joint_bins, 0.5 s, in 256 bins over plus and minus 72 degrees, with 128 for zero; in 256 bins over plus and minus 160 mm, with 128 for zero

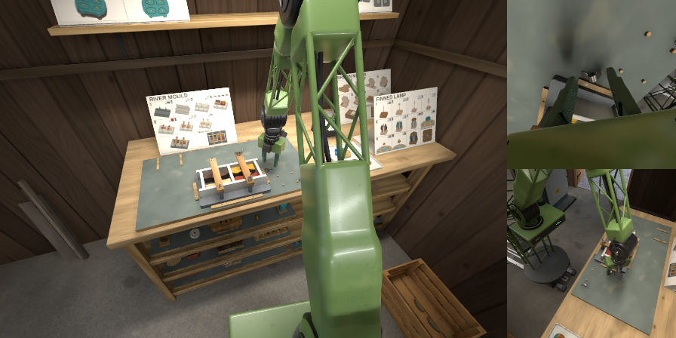R joints 1 35 118 0 28 -140, 743 -9 900, 0 0 -100, -66 -75 0, 50. Torso joints 606. Base. Camera 23 182 1534, 73 -11 -67, -15 -99 0

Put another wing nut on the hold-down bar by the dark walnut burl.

128 131 129 128 125 128 122 128 128 128 128
